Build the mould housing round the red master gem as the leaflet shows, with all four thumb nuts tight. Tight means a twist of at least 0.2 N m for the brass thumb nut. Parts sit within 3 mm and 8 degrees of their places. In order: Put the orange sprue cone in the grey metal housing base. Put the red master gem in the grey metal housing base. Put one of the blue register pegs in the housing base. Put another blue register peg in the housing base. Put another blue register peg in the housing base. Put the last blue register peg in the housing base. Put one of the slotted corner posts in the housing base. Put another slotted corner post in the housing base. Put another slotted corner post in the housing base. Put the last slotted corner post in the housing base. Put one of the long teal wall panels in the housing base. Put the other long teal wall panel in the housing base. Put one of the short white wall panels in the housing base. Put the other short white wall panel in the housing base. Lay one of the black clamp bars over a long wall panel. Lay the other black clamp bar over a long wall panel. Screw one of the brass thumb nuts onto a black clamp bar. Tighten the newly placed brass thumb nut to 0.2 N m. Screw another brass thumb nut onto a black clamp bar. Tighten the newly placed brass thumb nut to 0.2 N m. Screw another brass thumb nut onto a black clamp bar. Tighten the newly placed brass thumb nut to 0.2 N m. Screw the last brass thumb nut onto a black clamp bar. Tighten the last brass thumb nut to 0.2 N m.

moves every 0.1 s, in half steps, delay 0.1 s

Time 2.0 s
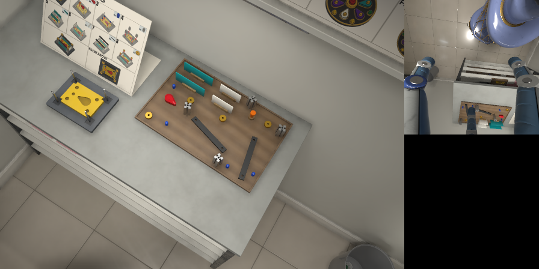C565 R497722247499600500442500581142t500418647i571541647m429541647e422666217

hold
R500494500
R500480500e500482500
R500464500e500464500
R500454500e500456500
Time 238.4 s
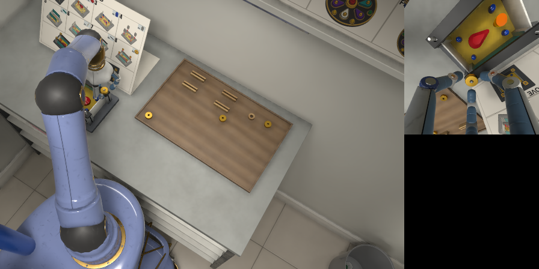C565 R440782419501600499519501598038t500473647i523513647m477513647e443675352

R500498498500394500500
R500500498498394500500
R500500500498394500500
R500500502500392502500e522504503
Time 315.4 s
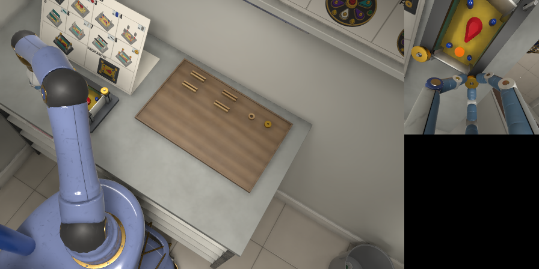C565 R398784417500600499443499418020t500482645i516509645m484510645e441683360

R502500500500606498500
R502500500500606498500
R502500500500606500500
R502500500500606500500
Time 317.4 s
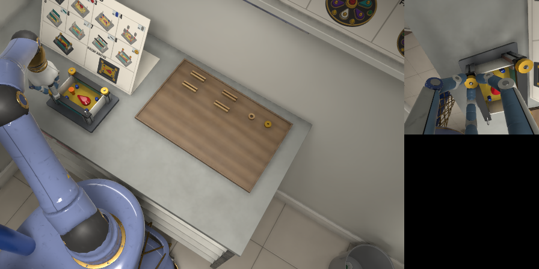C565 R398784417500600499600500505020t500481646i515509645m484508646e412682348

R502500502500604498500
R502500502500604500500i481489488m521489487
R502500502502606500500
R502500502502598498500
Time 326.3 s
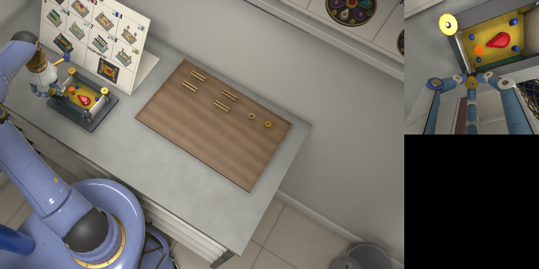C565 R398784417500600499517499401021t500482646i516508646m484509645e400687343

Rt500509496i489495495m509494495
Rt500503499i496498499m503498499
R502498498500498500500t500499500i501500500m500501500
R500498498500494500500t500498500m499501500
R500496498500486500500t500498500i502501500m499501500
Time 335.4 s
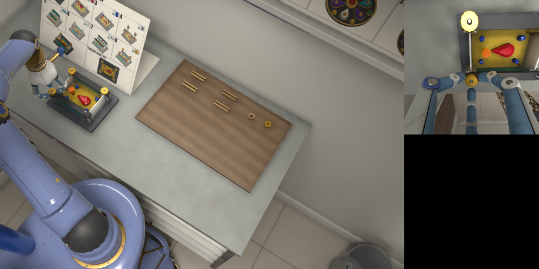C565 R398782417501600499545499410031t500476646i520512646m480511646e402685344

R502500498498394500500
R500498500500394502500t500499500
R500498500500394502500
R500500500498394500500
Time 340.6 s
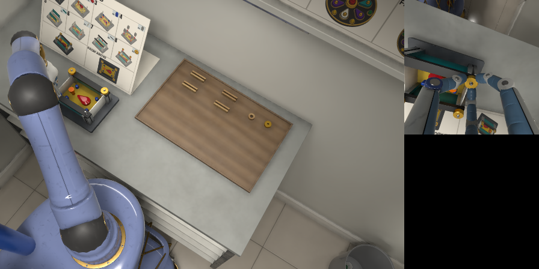C565 R398784417500600499427501569020t500481645i515508646m485509645e427680354

R502496500502608500500
R502498498500608500500
R502498498500608500500
R502496498500608498500
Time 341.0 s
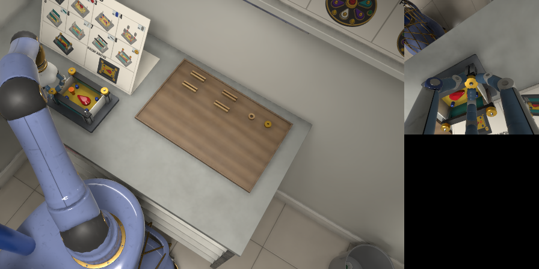C565 R398784417500600499502501600020t500481645i515508646m485509645e421680352

R500498498500608498500e466506485
R500498498500608500500
R500496498502608500500
R500498498502610498500
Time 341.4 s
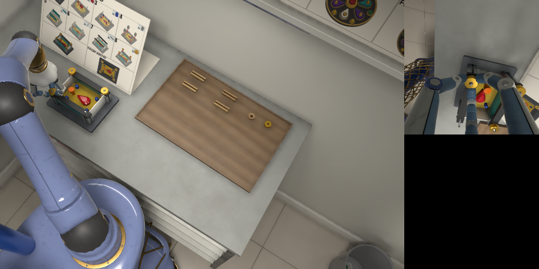C565 R398784417500600499582500558020t500481645i515508646m484509645e415681349

R500498498500608498500
R500496500500608500500
R500496500500608500500
R500498498500608498500
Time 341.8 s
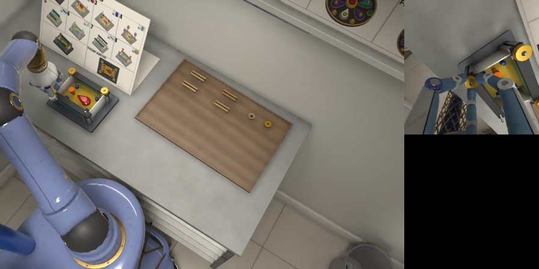C565 R398784417500600499598499478020t500481645i515508645m484509645e409683347

R500498500502608498500
R500496500502608500500e468514487
R500496500500610500500
R500498500500602498500
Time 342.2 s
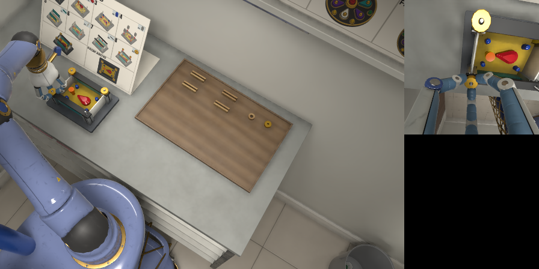C565 R398784417500600499549499413020t500482645i515508646m484509645e402686344

R500496500500560498500
R500496500500520500500i475487484m522486485
hold
hold
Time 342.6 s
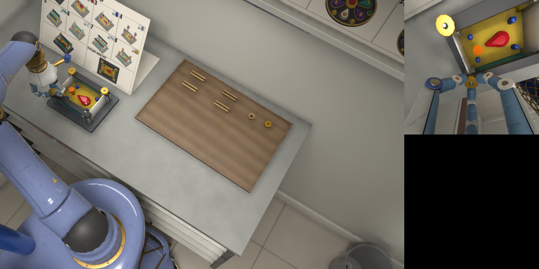C565 R398784417501600499513499401020t500482645i515508646m484509645e399688343

Rt500509496i487493493m512492494
Rt500499500i499500500m501500500
R500496500500494500500i501500500m499500500
R500496500500486500500t500499500i501501500m499500500
R500494500500472500500t500498500i501500499m499501499
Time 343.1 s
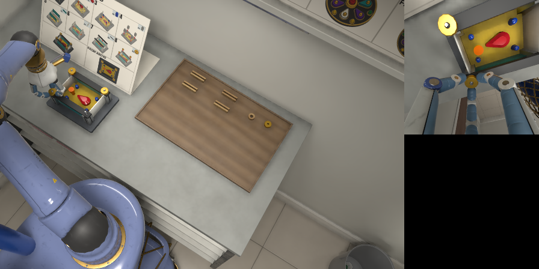C565 R398784417501600499515499401023t500480646i517510647m483510646e399688343

R500492500500454500500t500497500i501501499m498501499
R500494500500432500500t500495501i506503500m496503500
R500498500500414500500
R500500500500406500500t500497501m497502501
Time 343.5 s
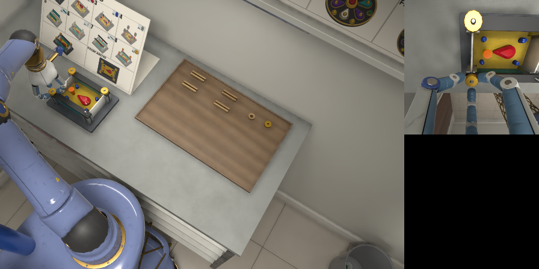C565 R398783417501600499556499417031t500476646i520512646m480512646e402686344

R500498500500404500500m498501501
R500498500498404500500t500499500
R500498498498404502500t500499500
R500500500500406502500
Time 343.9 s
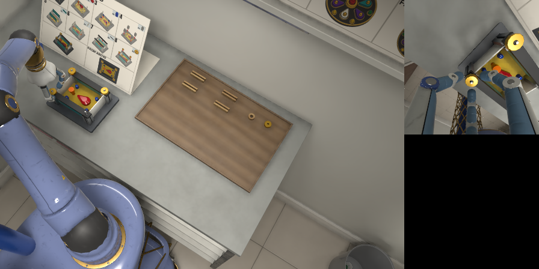C565 R398783417501600499597499476037t500474647i523513646m477513647e407683346

R500500500500404500500
R500498500500404500500e519494507
R500498500498406502500
R500500498498406500500
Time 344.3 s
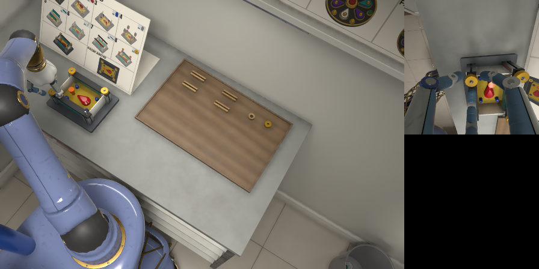C565 R398783417501600500588499548037t500473647i523513646m477513647e412681347

R502500500500404500500
R500500500500404502500
R500498500500404502500
R502498500500406500500
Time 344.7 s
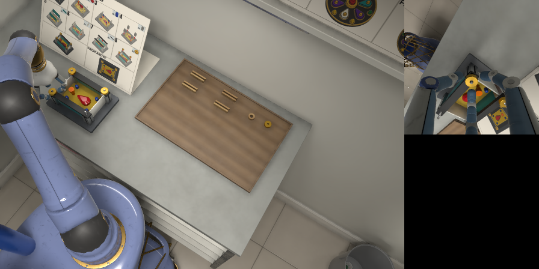C565 R398783417501600500533500594037t500473647i523513646m477513647e418680350

R500500500498412500500
R500500500498446500500
hold
hold
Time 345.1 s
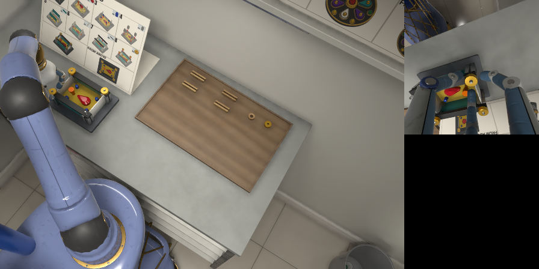C565 R398783417501600499482501598037t500473647i523513646m477513647e422679352

hold
R500506498t500503500i498499500m502499500
R502510498t500508500i493496500m507496500
R502506498500502500500t500505500i496498500m503498500
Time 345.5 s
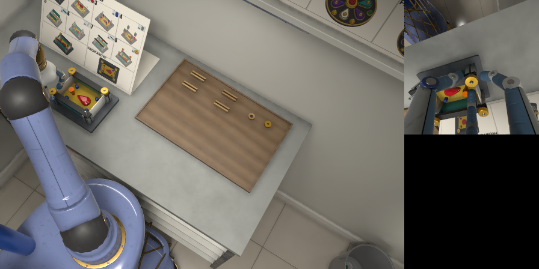C565 R398783417501600499482501598035t500475647i523513647m478513647e422680352

R500502500t500509497i488494495m512493495
Rt500502500i498499500m502499500
hold
Rt500512495i485492493m515491492
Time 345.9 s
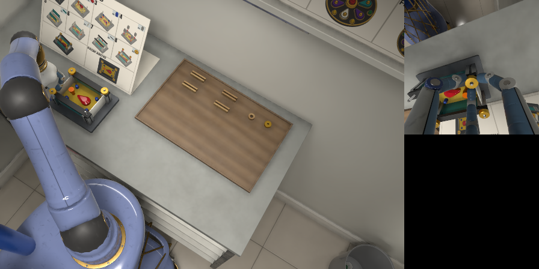C565 R398784417501600499483501599024t500480646i517510646m483510646e422680352

R500500500500508500500t500524486i471483479m529483478
R500500500500546500500t500530480i465480470m536479469
R500498500502584500500m535480471
R500498500502596500500t500528482i466481472m534480472e472502486
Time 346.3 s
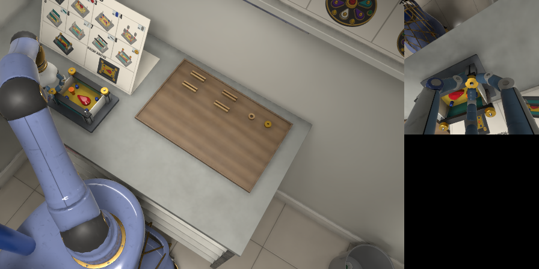C565 R398784417501600499507501600019t500483645i516508645m485509645e421680352

R502498500500594500500
R502498498500588500500
R502498498500582498500
R502498498500576498500i464483471m532478472
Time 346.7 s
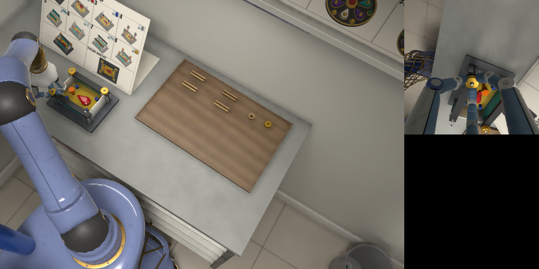C565 R398784417500600499570500571019t500483645i517507645m486510645e416681349

R500498498500570500500
R500498498502564500500t500525485i466486476m528479477
R502498498500560498500t500527482i463484471m531477472
R500498498500554498500
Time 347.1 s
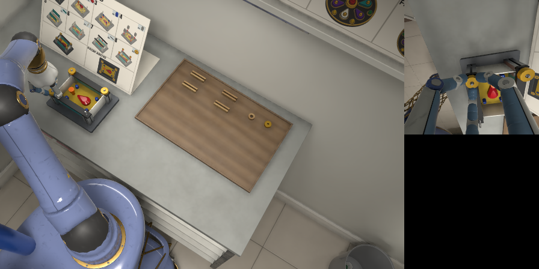C565 R398784416501600499596500527019t500483645i517507645m487510645e412681347

R500498498500546500500m530477473
R502496498500528500500
hold
Ri462486471m530476473
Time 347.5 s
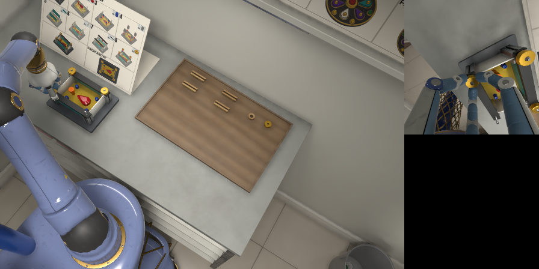C565 R398784417501600499600499499019t500483645i517507645m487510645e409682347

hold
R502498498500502500500
R502498498500516500500
R502496498500532500500
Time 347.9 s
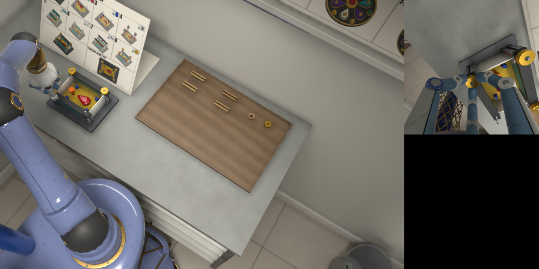C565 R398784417501600499600499497019t500483645i517507645m487510645e409682347

R502498498500538500500
R503498496500536500500
R503496496500532500500i461486471m529475473
R503498496500530500500
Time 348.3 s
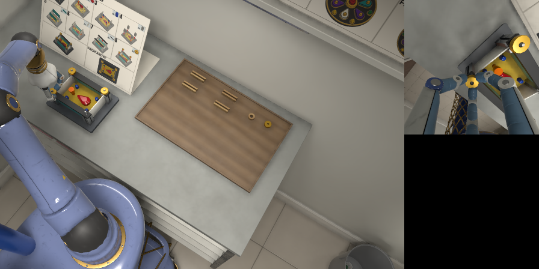C565 R398784416500600500596499471019t500482645i518507645m487510645e408683346

R503498496500530500500t501528482i461488470
R503496496500528498500
R503498496498526500500
R503498496498524500500t501528482i460489470m528474473
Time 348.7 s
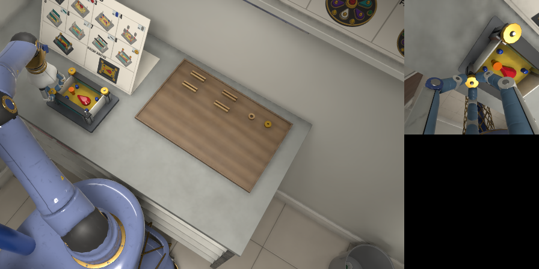C565 R398784416501600500589499454019t500482645i518506645m487510645e406683345

R503496496500516500500
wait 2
Rt501522488i467488478m524481481
Rt500508497i488497495m508492495
Rt500499500i500501500m499500500
R502498498i500501500
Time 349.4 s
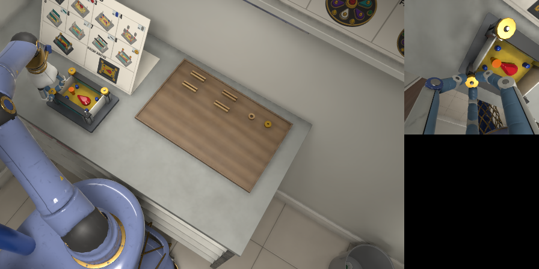C565 R398784416500600500583499444020t500481646i519505646m487510645e405684345

Rt500499499i500502500m498501500
R502496500t500499499i500502500m498501500
R502484500t500496499i502504499m494503500e495498493
R500468500t500495500i503506500m493502501e498492490
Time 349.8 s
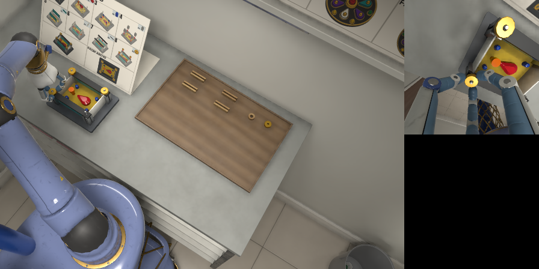C565 R398784416501600499583499444026t500478646i521507646m485511645e405684345

R498454498m494501501
R500448498t500498501m496500501
R500454500
R500466500500500500500m498501501
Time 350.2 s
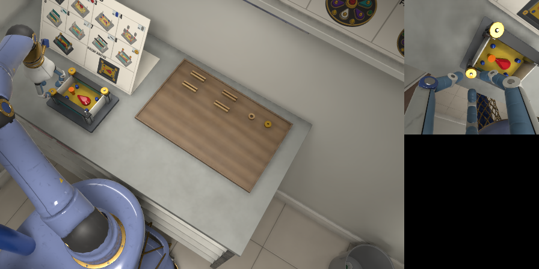C565 R398775416500600500582500443036t500473646i523512646m479513646e406680342

R500482500
hold
hold
hold
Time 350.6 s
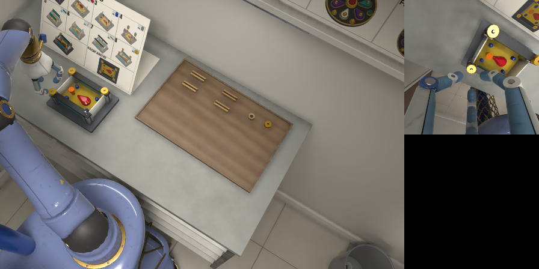C565 R398770416500600500582500443037t500473646i524513646m477514647e407679340

B500497500
B500488500
B500476500
B501465500
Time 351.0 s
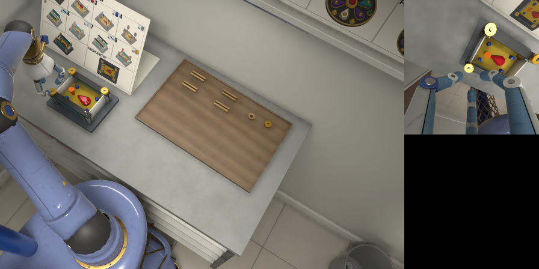C565 R401770414501600500582499443037t500473646i524513646m477514647e409679339

B501455499
B501449499
B501446500
B500446500
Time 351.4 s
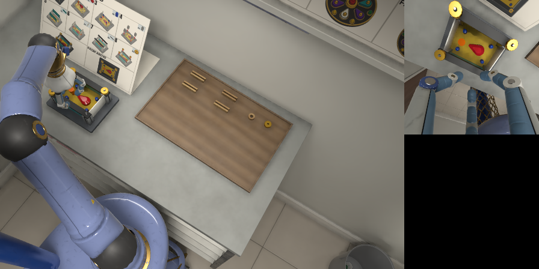C565 R419770404500600500582499443037t500473646i524513646m477514647e425679330

B500448499
B501454499
B501463500
B500475500
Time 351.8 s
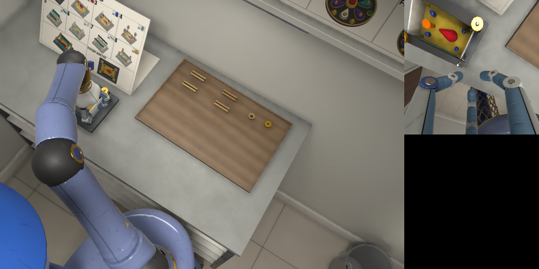C565 R438770393500600500582500443037t500473646i524513646m477514647e445679318

B500488500
R498500502
hold
hold
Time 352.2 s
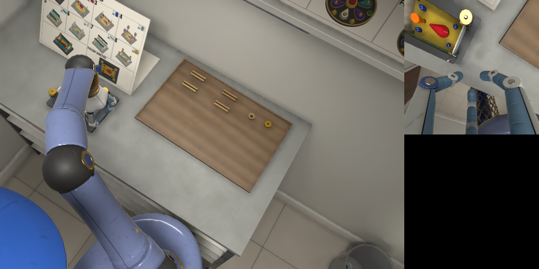C565 R441770390500600500582500443037t500473646i524513646m477514647e450679315

R522502501500494500500m501499500
R546506505500488500500t500501500i498500500m503498499
R572508507500480500500t500508497i490495496m511493495
R594510508500472500500t500501500i499500500m502499499
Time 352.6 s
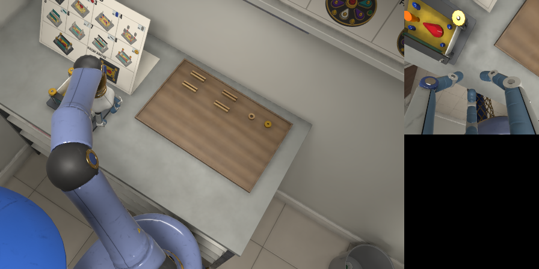C565 R448771391500600500586500449035t500474646i523513646m479512646e452678315

R604512509500464500500t500507498i491495497m509495497
R608514510500458498500t500497502i503502503m495503503
R608514508500454498500i503502502
R610514508500452500500
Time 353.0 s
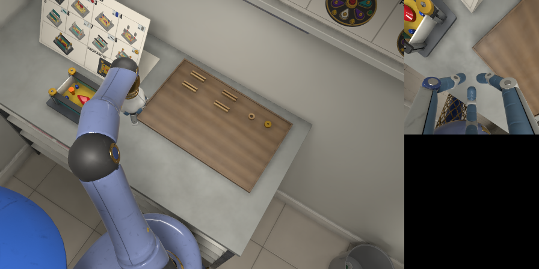C565 R471774392501600500597499475026t500478646i518510645m483510645e463675319

R608514510500448500500
R608514510500444498500
R610514510500442498500
R610514510500442500500
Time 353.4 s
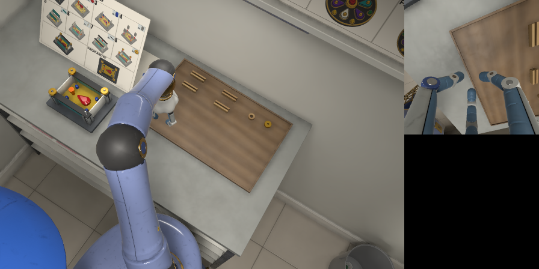C565 R495777394501600500599500516033t500475647i521512647m479512647e475675324

R610514510500442500500
R610512510500440498500
R608512510502440498500
R608514508500440500500
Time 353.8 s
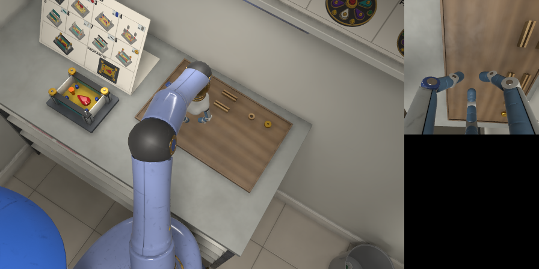C565 R519780396500600500582500558033t500475647i521512647m479512647e490678330

R608514508500442500500e564528520
R608514510502444500500
R606514510502446498500
R608514510500448498500
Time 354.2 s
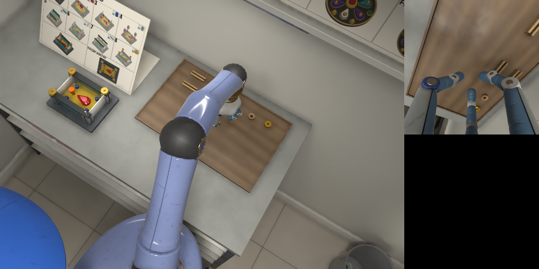C565 R540783397500600500553500585033t500475647i521512647m479512647e505684334

R608516510500450498500
R608516510500454500500
R604514507502460500500
R600514509502466498500
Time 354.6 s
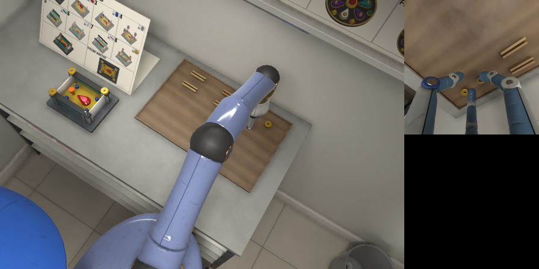C565 R567787399499600499514501599033t500475647i521512647m479512647e522695336

R580512508502474498500
R558514505500482498500
R536520503500490498500
R520524503502494498500
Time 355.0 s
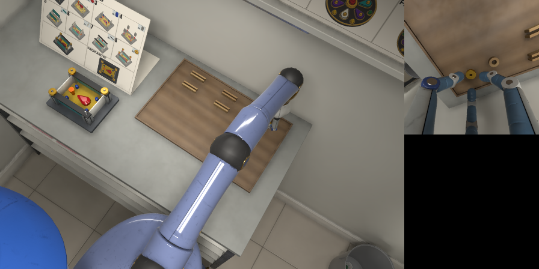C565 R582790400500600500497500600033t500475647i521512647m479512647e534709337

R508516501
hold
hold
hold
